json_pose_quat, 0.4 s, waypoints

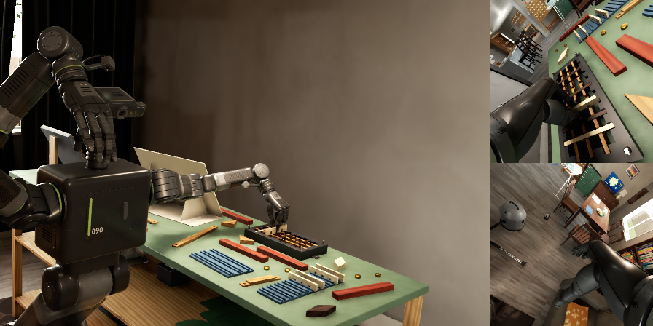R 420 -272 1363, 0 0 -100, 100 0 0, 96, tips 15 -12 123, 21 106 124, 4 106 125, -13 107 122, -28 104 102. L 70 777 920, 6 5 -100, -100 3 -6, 0, tips 15 -37 125, 16 -55 126, 7 -43 71, -10 -41 62, -22 -39 57. Base. Camera 1371 -877 1572, -66 73 -19, 73 68 7
{"right": {"position": [0.420, -0.272, 1.363], "rotation": [0.000, -0.707, -0.707, 0.001], "gripper": 0.096, "thumb": [0.015, -0.012, 0.123], "index": [0.021, 0.106, 0.124], "middle": [0.004, 0.106, 0.125], "ring": [-0.013, 0.107, 0.122], "little": [-0.028, 0.104, 0.102]}, "left": {"position": [0.070, 0.777, 0.920], "rotation": [0.039, -0.698, 0.715, -0.005], "gripper": 0.000, "thumb": [0.015, -0.037, 0.125], "index": [0.016, -0.055, 0.126], "middle": [0.007, -0.043, 0.071], "ring": [-0.010, -0.041, 0.062], "little": [-0.022, -0.039, 0.057]}, "base": [0.000, 0.000, 0.000]}

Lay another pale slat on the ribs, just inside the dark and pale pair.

{"right": {"rotation": [0.001, -0.707, -0.707, 0.001]}, "left": {"position": [0.070, 0.777, 0.915], "rotation": [0.021, -0.699, 0.715, -0.021], "gripper": 0.001, "thumb": [0.016, -0.041, 0.123], "index": [0.017, -0.051, 0.125], "little": [-0.021, -0.039, 0.057]}}
